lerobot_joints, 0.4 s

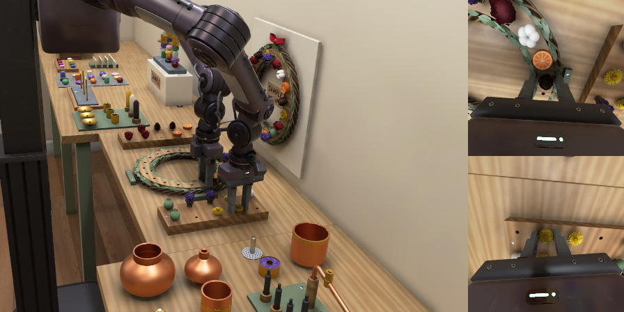R joints 70 56 -114 96 -50 -15 27, 390 -293 41, 0 0 -100, -98 -18 0, 30. L joints 66 -14 -115 63 -63 -12 -7, 361 -117 38, 0 0 -100, 9 -100 0, 38. Torso joints 856. Base. Camera -73 -1307 664, 37 84 -40, 93 -37 7
{"right_j1.pos": 69.7, "right_j2.pos": 55.7, "right_j3.pos": -113.9, "right_j4.pos": 96.0, "right_j5.pos": -49.8, "right_j6.pos": -15.4, "right_j7.pos": 26.7, "right_grip.pos": 27, "left_j1.pos": 66.3, "left_j2.pos": -13.5, "left_j3.pos": -115.1, "left_j4.pos": 62.7, "left_j5.pos": -62.6, "left_j6.pos": -12.0, "left_j7.pos": -6.6, "left_grip.pos": 34, "t1.pos": 856.3, "forward.pos": 0.0, "left.pos": 0.0, "turn_left.pos": 0.0}

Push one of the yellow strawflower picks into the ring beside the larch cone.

{"right_j1.pos": 71.5, "right_j2.pos": 57.3, "right_j3.pos": -113.0, "right_j4.pos": 98.8, "right_j5.pos": -52.5, "right_j6.pos": -15.5, "right_j7.pos": 27.2, "right_grip.pos": 0, "left_j1.pos": 68.7, "left_j2.pos": -11.9, "left_j3.pos": -112.8, "left_j4.pos": 67.5, "left_j5.pos": -65.3, "left_j6.pos": -12.8, "left_j7.pos": -3.6, "left_grip.pos": 34, "t1.pos": 856.6, "forward.pos": -0.1, "left.pos": 0.2, "turn_left.pos": 0.0}
